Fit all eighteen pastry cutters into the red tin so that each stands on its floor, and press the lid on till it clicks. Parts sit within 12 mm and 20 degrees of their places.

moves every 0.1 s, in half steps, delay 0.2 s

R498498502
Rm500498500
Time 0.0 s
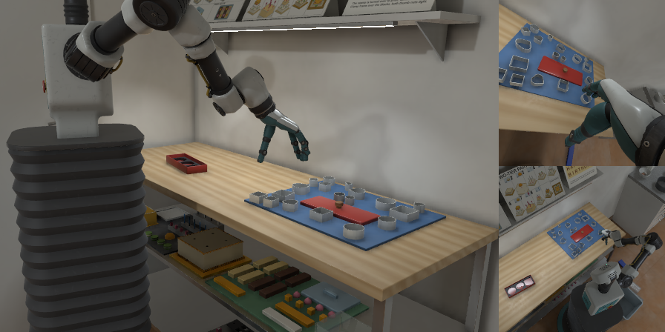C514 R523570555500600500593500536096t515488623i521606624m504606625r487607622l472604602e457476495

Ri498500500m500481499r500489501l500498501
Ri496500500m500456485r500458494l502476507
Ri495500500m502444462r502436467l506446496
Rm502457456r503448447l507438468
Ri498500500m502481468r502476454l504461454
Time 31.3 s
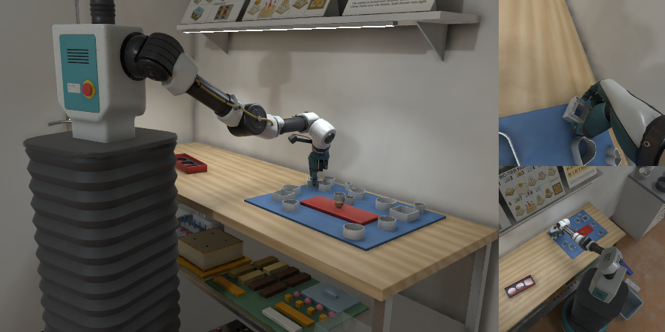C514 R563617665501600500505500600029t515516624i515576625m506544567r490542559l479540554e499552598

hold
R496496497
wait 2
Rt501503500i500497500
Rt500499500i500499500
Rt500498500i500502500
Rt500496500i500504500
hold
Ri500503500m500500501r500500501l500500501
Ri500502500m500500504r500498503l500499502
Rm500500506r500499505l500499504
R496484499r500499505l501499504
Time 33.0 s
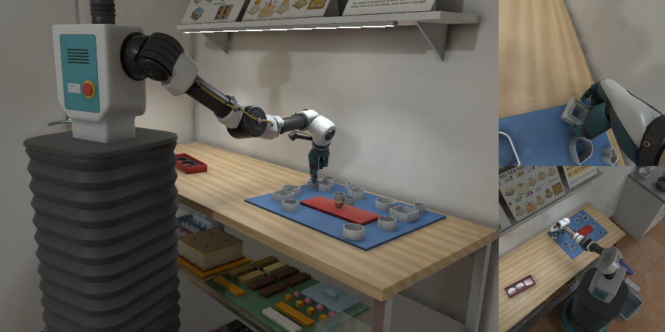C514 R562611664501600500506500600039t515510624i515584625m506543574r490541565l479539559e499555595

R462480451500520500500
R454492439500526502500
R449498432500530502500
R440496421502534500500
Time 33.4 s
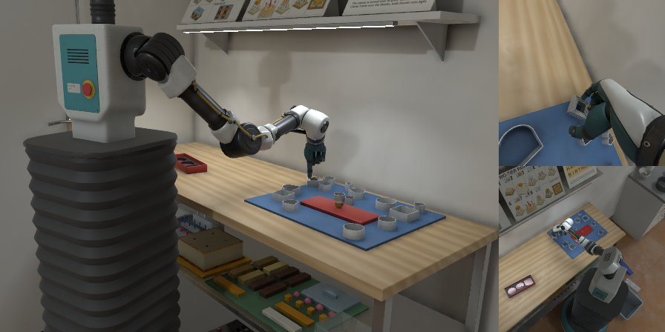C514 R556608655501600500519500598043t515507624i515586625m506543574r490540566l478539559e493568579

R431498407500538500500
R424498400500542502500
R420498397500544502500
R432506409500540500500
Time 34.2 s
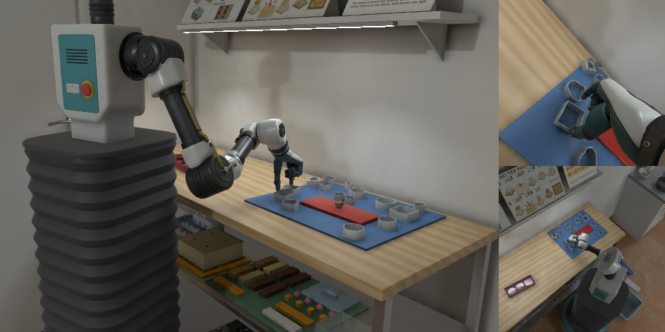C514 R532610621500600501563499577043t515507624i515586625m506543574r490540566l478539559e475579536

hold
hold
hold
hold
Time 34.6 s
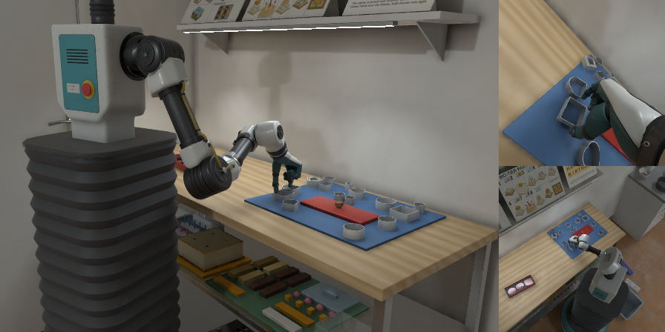C514 R532611621500600500564500577043t515507624i515586625m506543574r490540566l478539559e475579535

hold
R499500504
hold
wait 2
R498484502498484500500
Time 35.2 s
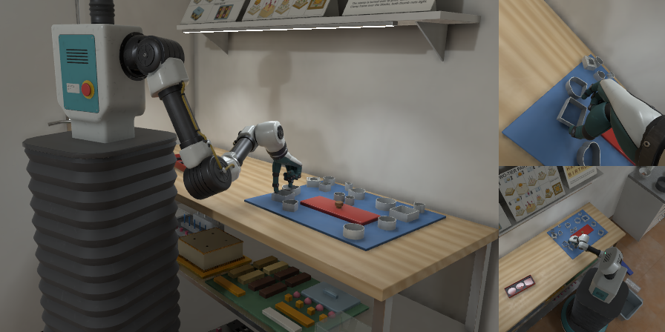C514 R532611621500600500564500577043t515507624i515586625m506543574r490540566l478539559e475579536

R498474502498462500500
R500478500500440500500
R498490500500424500500
R498496500500416500500
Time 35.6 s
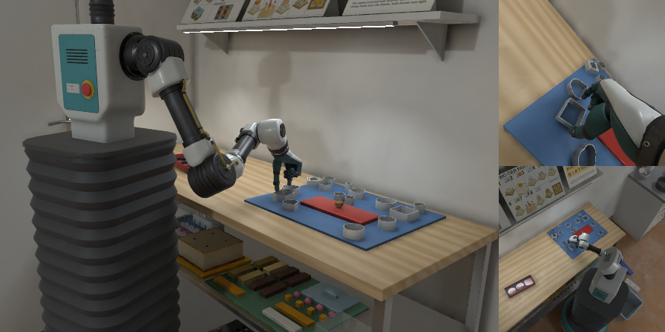C514 R532608622500600499549500587043t515507624i515586625m506543574r490540566l478539559e484573531

R498496502502414502500
R499496504502412502500
R499496504500412500500
R497496504500412500500
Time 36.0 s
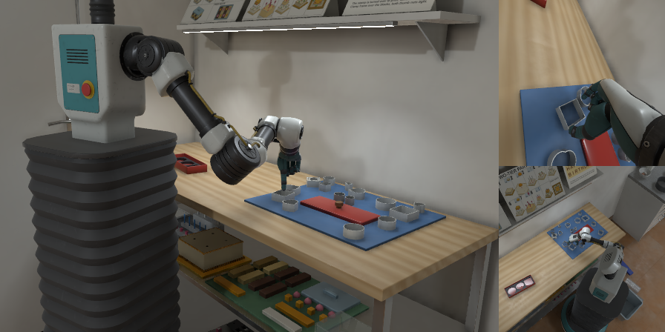C514 R532608621500600499492501600043t515507624i515586625m506543574r490540566l478539559e496564530

R498498502500416502500
R498508502500430502500
R498518502500448502500
R496516501500472502500
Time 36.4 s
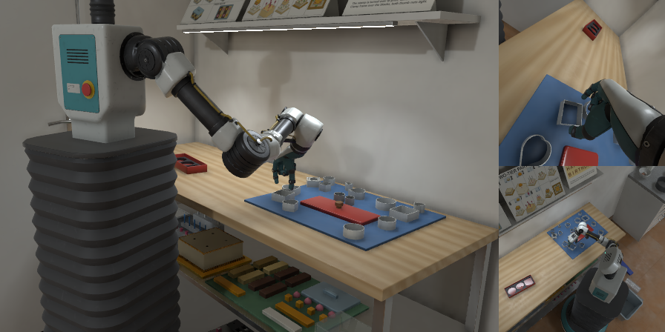C514 R532608621501600500436501577043t515507624i515586625m506543574r490540566l478539559e499566546

R496504501500490500500
hold
hold
hold
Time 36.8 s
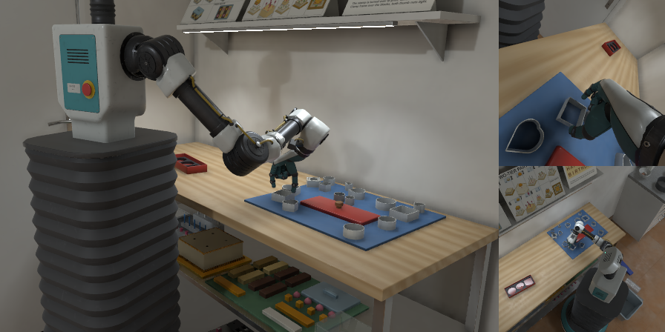C514 R532611622500600500423500564043t515507624i515586625m506543574r490540566l478539559e499567551

R498508500
R496518497
R496524497
R498524500t500506500i500494500
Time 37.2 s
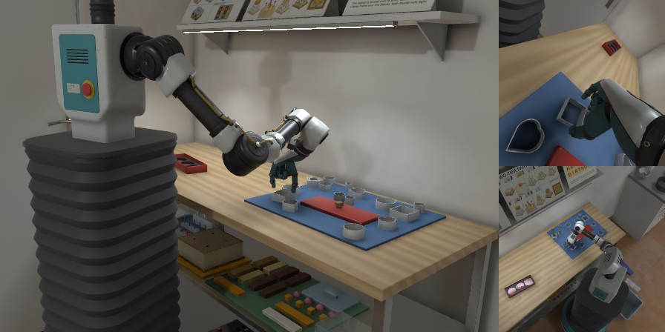C514 R532612622500600500424500564043t515507624i515586625m506543574r490540566l478539559e498568551

R498516500
Ri500494500
Rt500504500i500497500
Rt500502500i500497500
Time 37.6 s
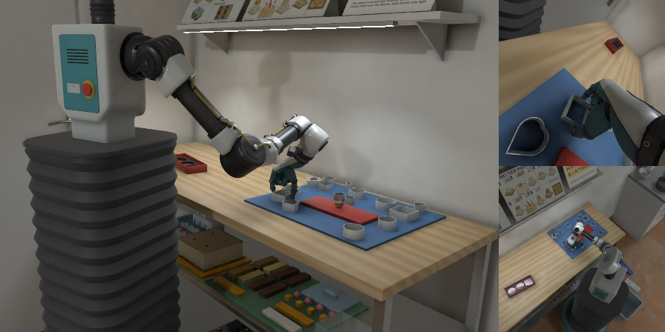C514 R531617621500600500424500565036t515512624i515581625m506543574r490540566l478539559e497569552

Rt501505500i501494500m500500497r500501498l501500498
R498494502r500500497
R498484502t500506500i500494500m500500497l501500497
R498472502m500500497r500500497
R498460500m500500497r500500497l500500498
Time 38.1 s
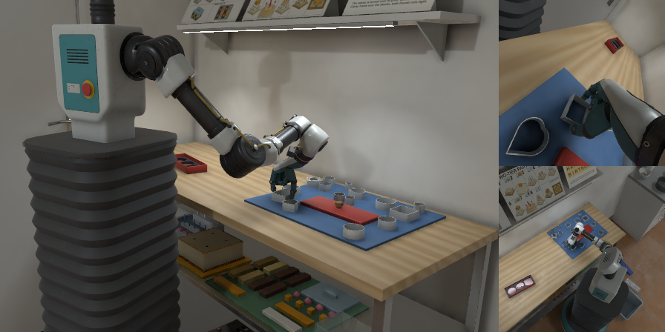C514 R531616621500600500424500564034t515512624i515579625m506544571r490540563l479539557e497569552

R502454502500502500500m500500497l500501498
R513456520500512500500i501494499m500500497r500501498
R529464543500526500500
R550478573500542500500
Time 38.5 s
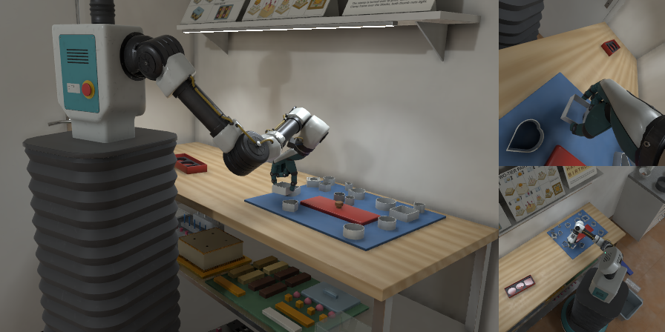C514 R533608623500600500426500567034t515513625i515580625m506544568r490540560l479540555e500566551

R565490594500556500500
R571496605500562500500
R573496606500564498500r500501499l500501499
R574496604500564498500
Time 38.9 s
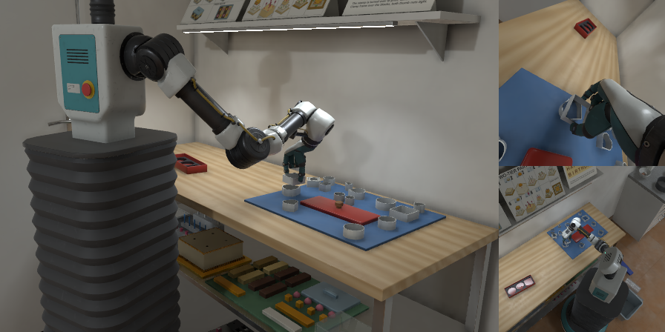C514 R545606641499600500455500589034t515513625i515579625m506544566r490541560l479540555e500565569

R570498599500562498500
R557508583501550496500
R542516562501538496500
R521512532499522496500
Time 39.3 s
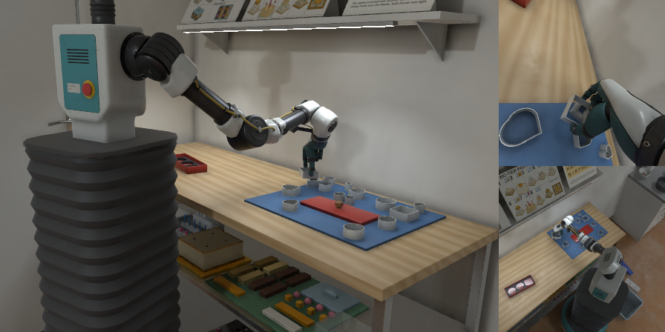C514 R560606661498600500495500600034t515513625i515579625m506544566r490542559l478541554e500557591

R507502509
hold
hold
hold
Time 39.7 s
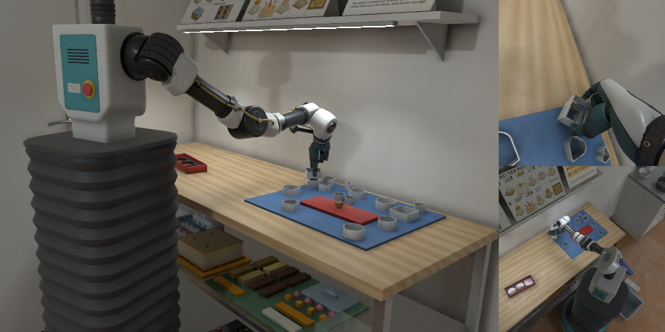C514 R563608665500600499504501600034t515513625i515579625m506544566r490542559l478541554e499553596

hold
hold
R494496499
hold
hold
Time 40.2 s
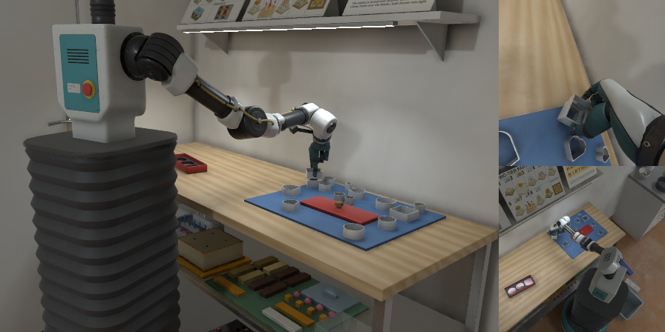C514 R563609665500600499504501600034t515513625i515579625m506544566r490542559l478541554e499554596

hold
R498500500
R498504500
R498510500
R498514500
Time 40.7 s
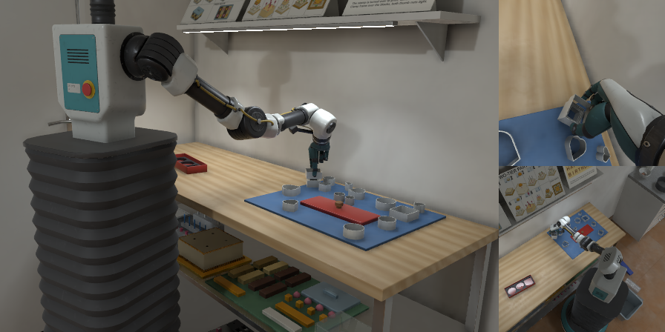C514 R563609665500600499504501600034t515513625i515579625m506544566r490542559l478541554e499553596

R496520499
R496522499
R496520499502502498500
R496516497t501506499
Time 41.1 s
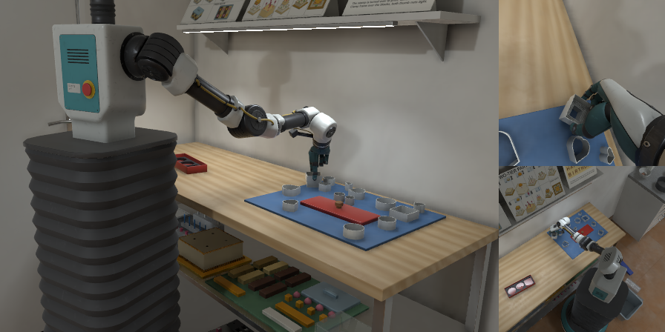C514 R563614665500600499504501600034t515513625i515579625m506544566r490542559l478541554e499552598

R496510497500500500500
hold
R496496499
hold
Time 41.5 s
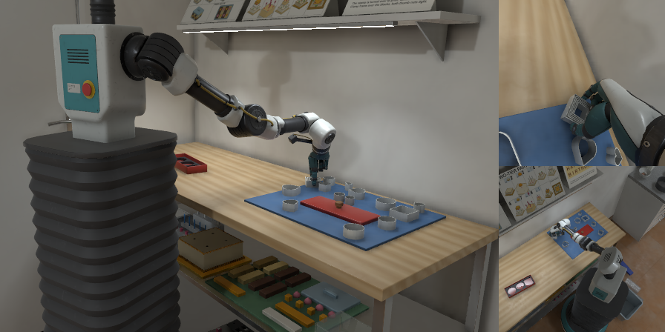C514 R563617665500600500505500600034t515513624i515579625m506544566r490542559l478541554e500551598

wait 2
Rt500505500i500496500
Rt500502500i500499500
Rt500499500i500501500
Rt500497500i500503500
Rt500496500i500504500
Rt500496500
Rt500498500m500500503r500500502l500500502
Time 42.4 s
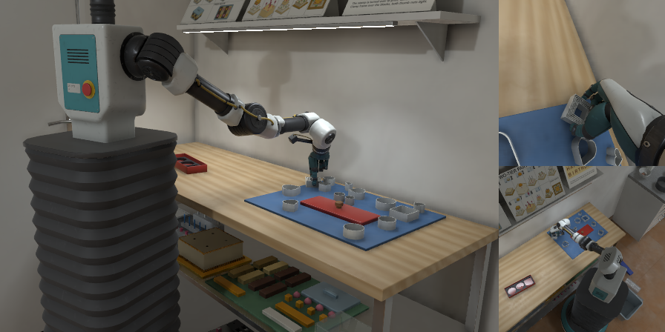C514 R563617665500600500505500600040t515508624i515584625m506544566r490542559l478541554e499551598

Ri500501500m500500505
R496492497i500501500m500500506l501498503
R496476497m500500505r500500502l501498503
R499458494t500507500i500493500r500499505l501498504
R507452473t500502500i500498500
